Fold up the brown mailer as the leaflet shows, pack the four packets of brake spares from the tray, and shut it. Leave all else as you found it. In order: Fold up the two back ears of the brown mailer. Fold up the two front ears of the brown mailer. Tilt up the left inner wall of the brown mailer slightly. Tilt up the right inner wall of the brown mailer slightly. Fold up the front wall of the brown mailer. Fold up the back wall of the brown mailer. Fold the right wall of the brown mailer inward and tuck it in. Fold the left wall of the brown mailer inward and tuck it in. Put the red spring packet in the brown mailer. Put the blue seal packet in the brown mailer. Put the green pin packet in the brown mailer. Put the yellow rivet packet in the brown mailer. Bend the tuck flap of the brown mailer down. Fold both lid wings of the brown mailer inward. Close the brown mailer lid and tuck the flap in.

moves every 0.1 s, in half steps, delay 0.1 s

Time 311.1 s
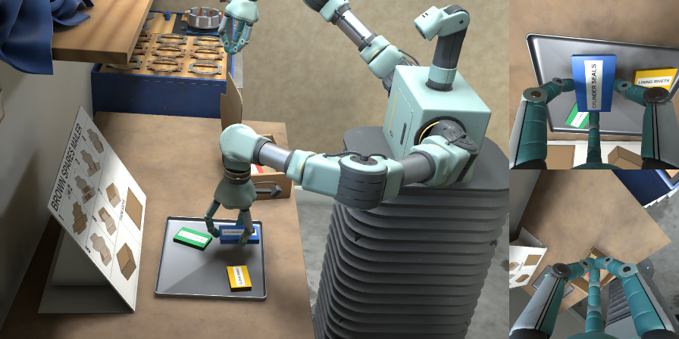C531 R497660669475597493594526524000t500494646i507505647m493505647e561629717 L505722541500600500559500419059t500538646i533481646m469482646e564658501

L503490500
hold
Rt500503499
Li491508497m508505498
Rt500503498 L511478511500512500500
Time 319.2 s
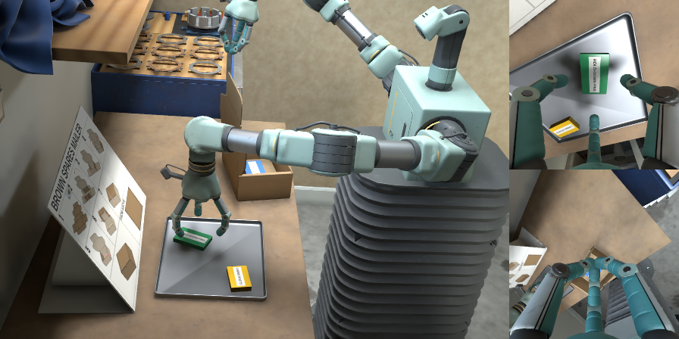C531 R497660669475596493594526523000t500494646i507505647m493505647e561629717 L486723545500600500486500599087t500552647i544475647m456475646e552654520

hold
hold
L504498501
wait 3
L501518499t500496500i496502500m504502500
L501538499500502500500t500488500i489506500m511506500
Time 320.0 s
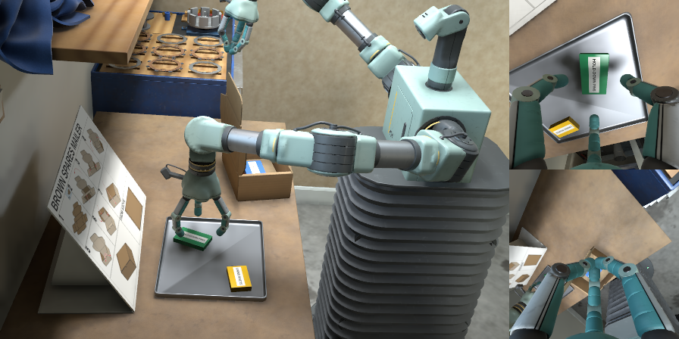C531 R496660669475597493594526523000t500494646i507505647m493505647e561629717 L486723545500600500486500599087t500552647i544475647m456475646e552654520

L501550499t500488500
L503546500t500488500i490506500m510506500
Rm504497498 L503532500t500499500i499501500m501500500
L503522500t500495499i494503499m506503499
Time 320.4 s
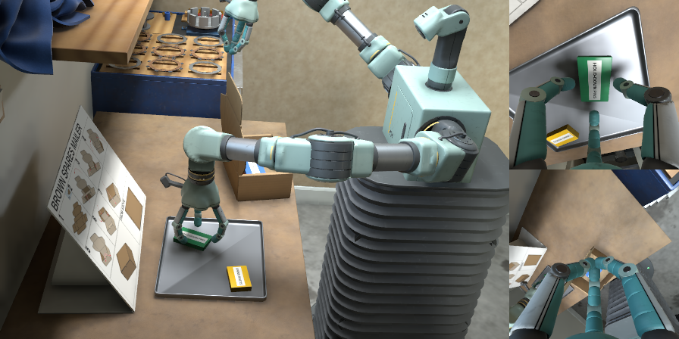C531 R496660669475597493594526523000t500494646i507505647m493505647e561629717 L485729545500600500487500599063t500539647i534480647m466480646e551658520

Lt500496500i497502500m502501500
L503504500t500495500i496502500m504502500
L503502500t500501500i501500500m503502501
Lt500498499i498502499m501501500
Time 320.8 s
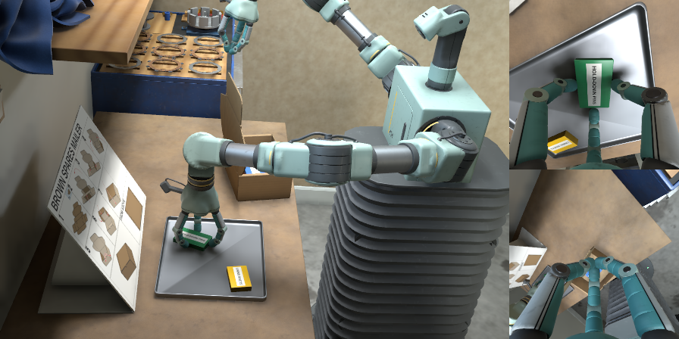C531 R497660669475597493594526523000t500494646i507505647m493505647e561629717 L485732545500600500487500599056t500536647i531481647m469482646e551660520

Lt500494499i493505499m504503499
L503498500t500490498i489507497m508505497
Rm504498498 Lt500490498i489507497m509505497
Li490508497
L503496500m507504498
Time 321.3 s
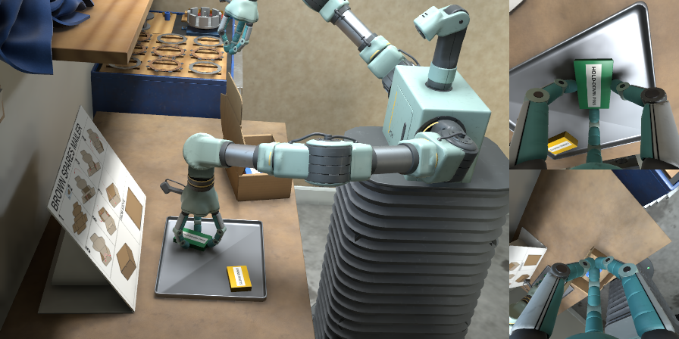C531 R496660669475597493594526523000t500494646i507505647m493505647e561629717 L485733545500600500487500599051t500535647i530481646m473484646e551660520

Ri496497498 L503494500
L503486500
L503476500
L503456500
L503440500
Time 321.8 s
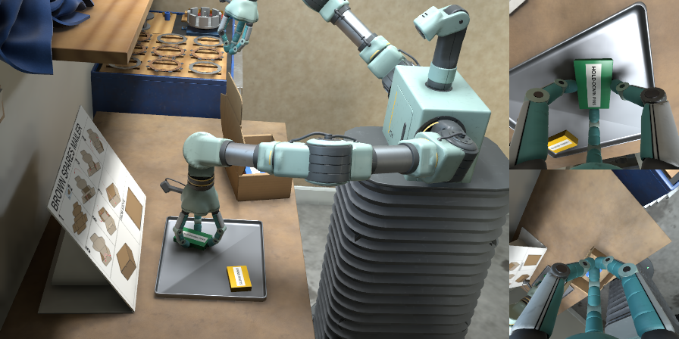C531 R496660669475597493594526524000t500494646i507505647m493505647e561629717 L485732545500600500487500599051t500535647i530482646m473484646e551659520

L503430500
L504432501
L503452500
L503472500i491509497
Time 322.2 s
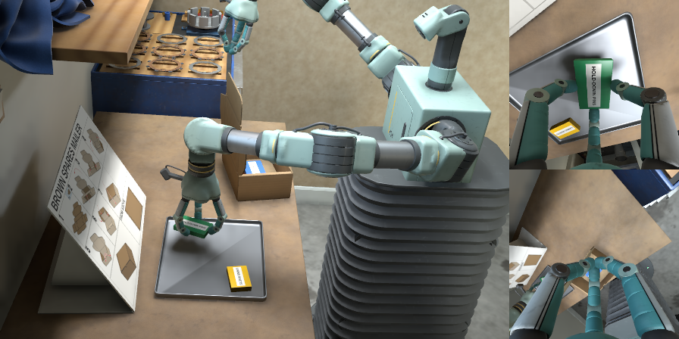C531 R497660669475597493594526524000t500494646i507505647m493505647e561629717 L485722545500600500487500599051t500535647i530482646m473484646e552654520

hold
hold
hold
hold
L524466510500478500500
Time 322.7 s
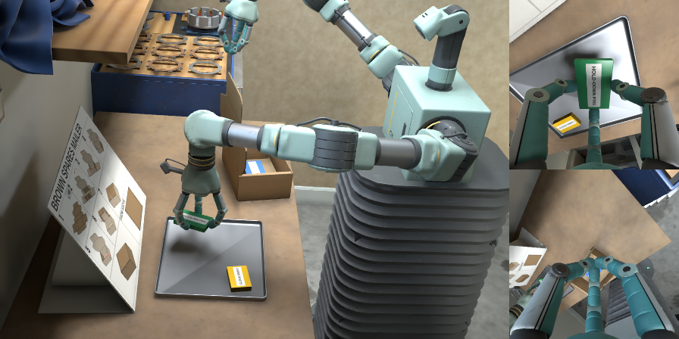C531 R496660669475597493594526523000t500494646i507505647m493505647e561629717 L485719545500600500487500599051t500535647i530482646m473485646e552652521

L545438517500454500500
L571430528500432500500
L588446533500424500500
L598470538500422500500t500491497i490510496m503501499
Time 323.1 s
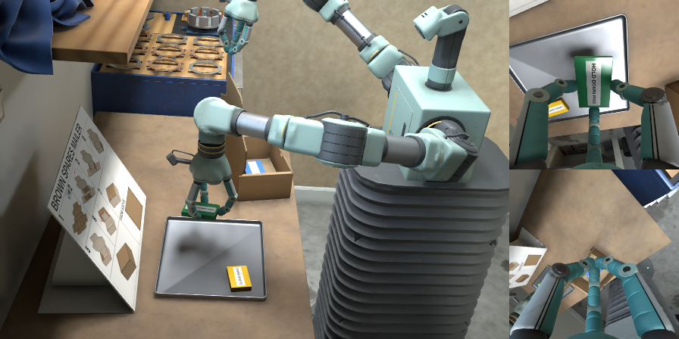C531 R496660669475597493594526524000t500494646i507505647m493505647e561629717 L492711548500600500464500593049t500535647i530482646m476486645e555647518

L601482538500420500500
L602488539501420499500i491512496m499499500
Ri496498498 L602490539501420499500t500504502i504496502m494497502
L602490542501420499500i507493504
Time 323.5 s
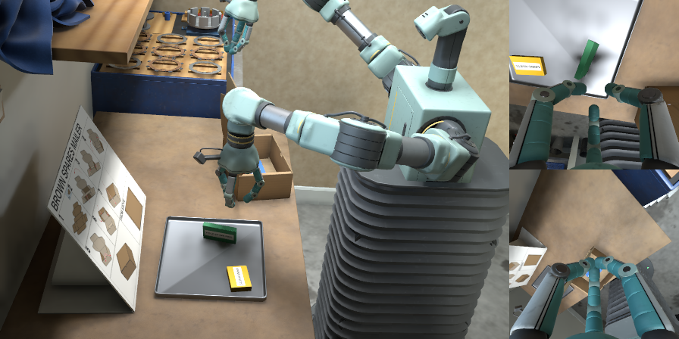C531 R496660669475597493594526523000t500494646i507505647m493505647e561629717 L508708554500600500428500569034t500526644i521492643m477487644e562644510

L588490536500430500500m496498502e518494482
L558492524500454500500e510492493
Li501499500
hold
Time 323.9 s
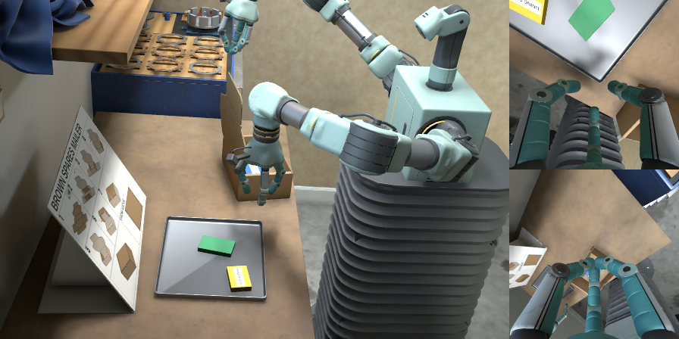C531 R497660669475597493594526523000t500494646i507505647m493505647e561629717 L521707560499600500408499539048t500532646i528484647m472484646e567642506

hold
hold
L483512480500524500500t500506500i505497500m495497500
L464526462500548500500t500515500i512493500m487493500
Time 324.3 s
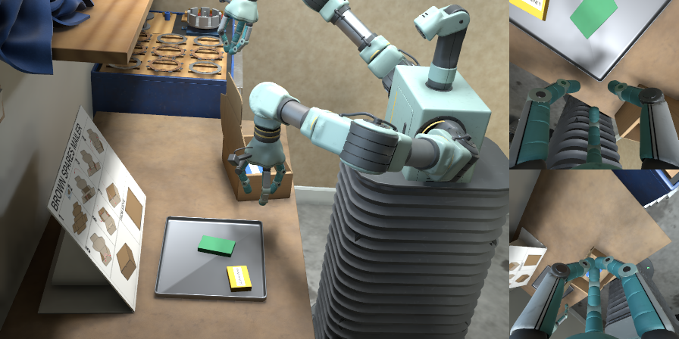C531 R496660669475597493594526524000t500494646i507505647m493505647e561629717 L520707560500600500408500539048t500532646i528484646m472484647e567642506

L446538444500568500500t500518500i516491500m484491500
L437542438500574500500
L437544438500576500500t500507500m493496500
L437548438500576500500i503498500
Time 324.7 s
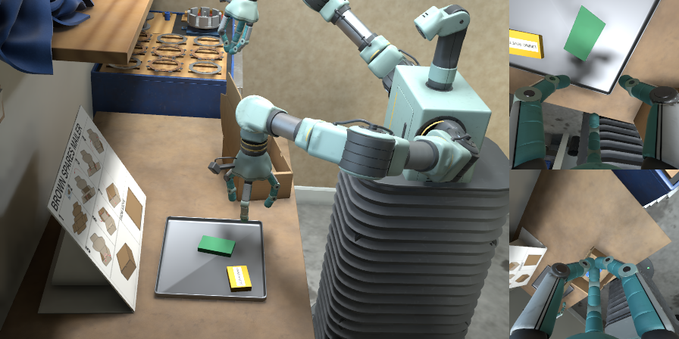C531 R496660669475597493594526523000t500494646i507505647m493505647e561629717 L512713551500600500427500568083t500550647i543476647m457475647e566645505

L439548440500578500500
L443546441499574501500
L459532456500554503500
hold
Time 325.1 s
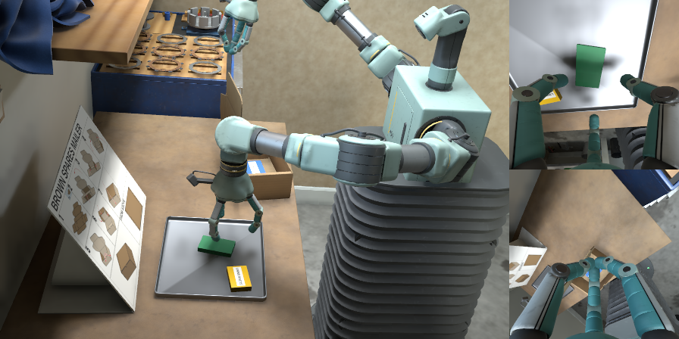C531 R496660669475597493594526523000t500494646i507505647m493505647e561629717 L501722541501600500464500593087t500552647i545474647m456475647e562651506

hold
hold
hold
hold
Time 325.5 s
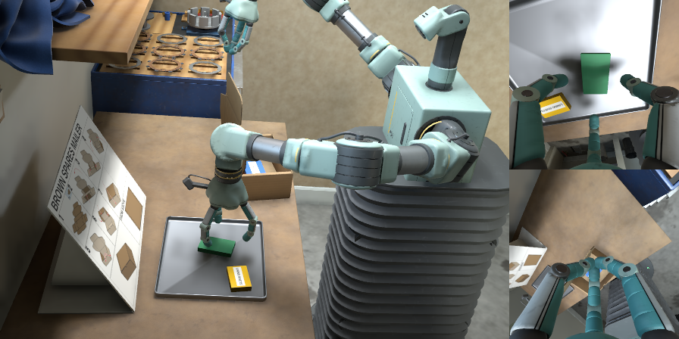C531 R497660669475597493594526524000t500494646i507505647m493505647e561629717 L500723540500600500468500595087t500552647i545474647m456475647e562652506

L501518501500502500500t500491500i493504500m507504500
L503538503t500488500i490506500m510506500
L503550503t500488500i490506500m510506500
L503544503t500488500i489506500m511506500
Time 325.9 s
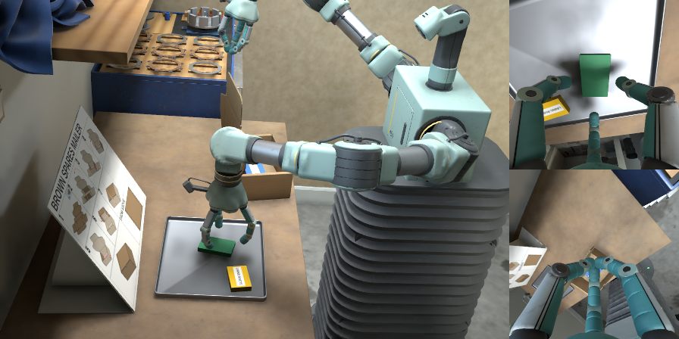C531 R496660669475597493594526523000t500494646i507505647m493505647e561629717 L500727540500600500469500595067t500541647i536479647m464479647e561654506

L503532500t500498500i497501500m503501500
L503520500t500494498i493504498m507504498
L503512500t500499500i499501500m501501500
Lt500495499i495503499m505503499
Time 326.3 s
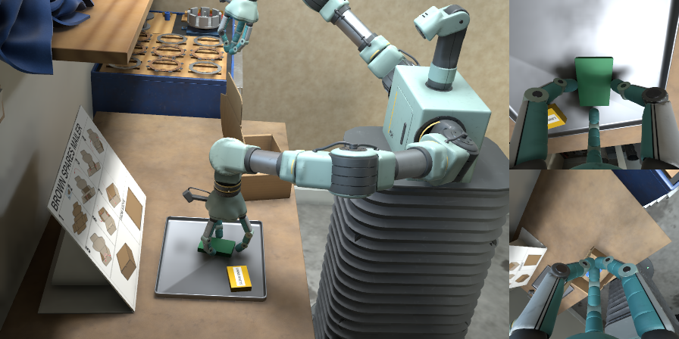C531 R496660669475597493594526524000t500494646i507505647m493505647e561629717 L500732540500600500469499595055t500536646i531482646m470483646e561656506

L503504500t500493499i492505498m507504498
Lt500492498i490507497m508505497
Lt500491498i490508497m507504498
Lt500490498i489508497m507504498
hold
Li489509497
hold
L501498499
L501490499
L501480499
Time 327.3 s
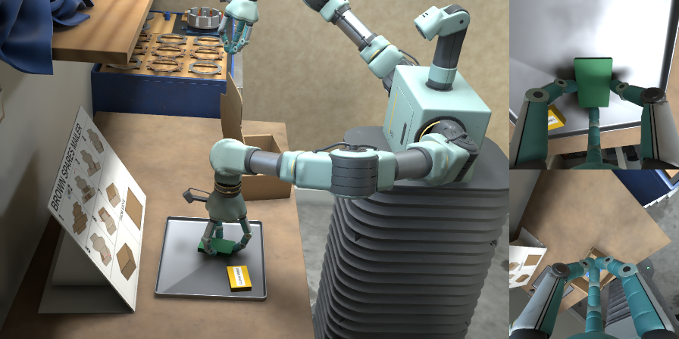C531 R497660669475597493594526523000t500494646i507505647m493505647e561629717 L500732540500600501469499595050t500534646i530481646m474485645e561657506

L503458500
L503438500
L504428501
L504432501i490510496m507503498
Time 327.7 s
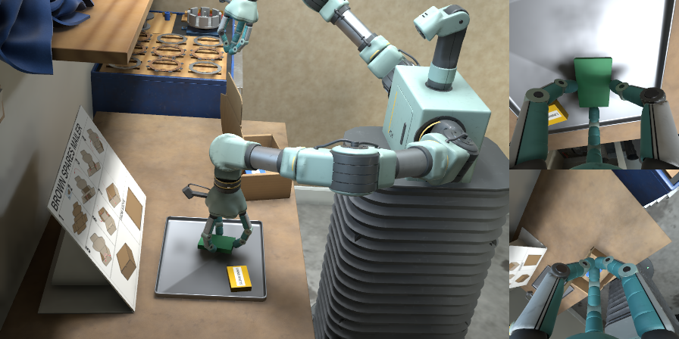C531 R496660669475597493594526524000t500494646i507505647m493505647e561629717 L500728540500600500469499595050t500534647i530481646m474485645e561654506

L504452501
hold
hold
hold
